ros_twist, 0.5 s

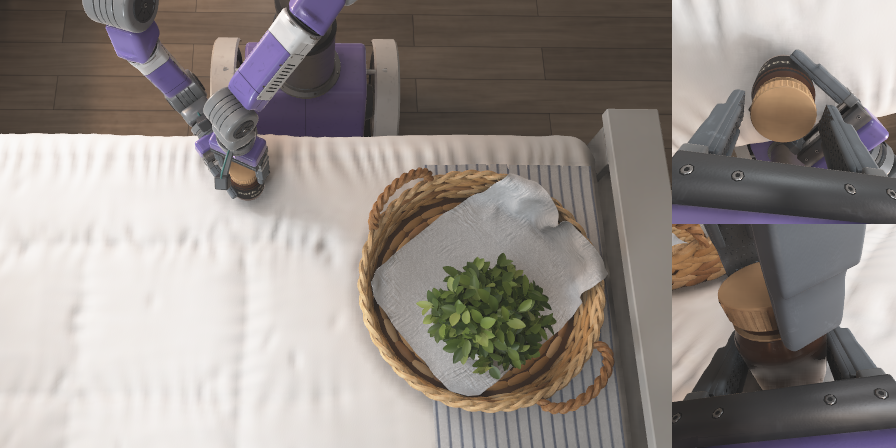R 510 -109 37, 77 58 -26, 60 -80 0, 70. L 505 -113 99, 0 0 -100, -42 -91 0, 74. Camera 1059 25 1399, -32 3 -95, 1 100 3

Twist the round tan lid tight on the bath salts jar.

right_twist: {linear: {x: 0.000, y: 0.000, z: 0.000}, angular: {x: 0.00, y: 0.00, z: 0.00}}
right_gripper: {position: 0.053}
left_twist: {linear: {x: 0.000, y: -0.001, z: 0.001}, angular: {x: 0.00, y: 0.00, z: 2.02}}
left_gripper: {position: 0.074}
